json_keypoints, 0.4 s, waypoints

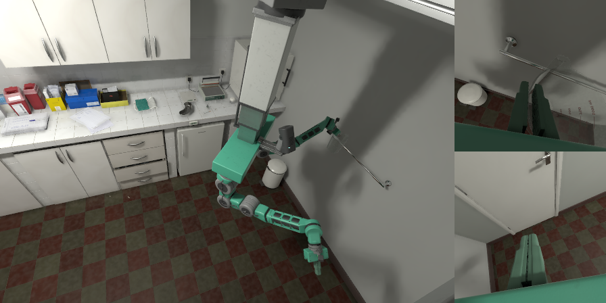R 640 -445 299, 49 -56 -67, -79 -61 -7, 0. L 559 671 394, 49 58 -66, 80 -60 6, 9. Base. Camera 229 -1014 1512, -22 66 -72, 89 43 12
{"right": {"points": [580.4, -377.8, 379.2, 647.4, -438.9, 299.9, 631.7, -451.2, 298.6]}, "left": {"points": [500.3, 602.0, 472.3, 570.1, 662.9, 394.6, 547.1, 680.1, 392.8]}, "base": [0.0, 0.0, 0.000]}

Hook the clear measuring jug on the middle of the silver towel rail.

{"right": {"points": [580.5, -377.8, 379.2, 647.8, -438.5, 299.9, 631.5, -451.2, 298.5]}, "left": {"points": [653.1, 580.0, 472.1, 726.1, 636.7, 394.9, 711.4, 650.2, 393.5]}, "base": [-0.1, 0.0, 0.000]}
